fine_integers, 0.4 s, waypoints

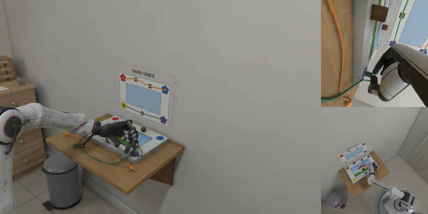R 660 -12 54, 16 -88 -44, 99 17 0, 0, tips 24 52 155, 26 79 157, 9 61 106, -14 57 93, -30 56 85. Base. Camera -66 -666 690, 75 54 -39, 60 -80 4
65963,-1151,5442,13782,16364,-8568,0,2418,5234,15491,2589,7910,15735,920,6135,10551,-1377,5703,9347,-3018,5553,8463,0,0,0

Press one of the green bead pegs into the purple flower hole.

65910,-1192,4759,13784,16366,-8567,0,2497,5536,15306,2679,7466,15455,923,6132,10289,-1376,5703,9097,-3018,5553,8213,-1,9,0
